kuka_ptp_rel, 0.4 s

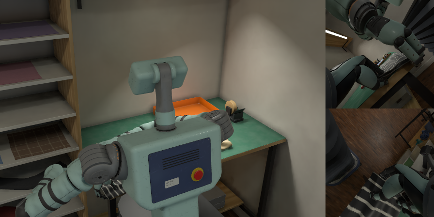R joints 82 4 -80 87 99 -101 41, 324 112 8, 0 -57 -82, 1 82 -57, 36, tips 13 16 105, 18 64 105, 3 64 105. L joints 27 49 -35 96 144 -65 -71, 412 120 14, -1 -62 -79, 1 79 -62, 0, tips 13 -26 104, 19 -38 104, 2 -38 105. Torso joints 195. Base. Camera -853 535 1013, 78 -44 -44, -48 -88 2

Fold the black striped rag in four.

R: GRIP(35.4)
L: PTP_REL {A1 -0.34, A2 0.28, A3 0.78, A4 -0.61, A5 0.70, A6 -0.62, A7 -0.67}
